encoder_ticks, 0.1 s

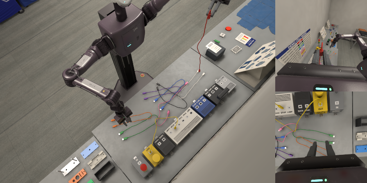R joints 125 71 -128 99 -70 4 -64, 516 -412 212, 25 0 -97, 0 -100 0, 30. L joints 147 29 -120 39 -65 87 -112, 567 189 751, 24 -88 -41, -96 -27 0, 12. Torso joints 760. Base. Camera 946 -539 1438, -40 24 -88, 67 74 -10
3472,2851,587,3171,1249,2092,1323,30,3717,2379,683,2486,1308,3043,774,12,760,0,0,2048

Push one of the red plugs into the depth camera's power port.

3472,2852,587,3171,1249,2092,1323,30,3717,2379,685,2486,1307,3043,773,0,760,0,0,2048
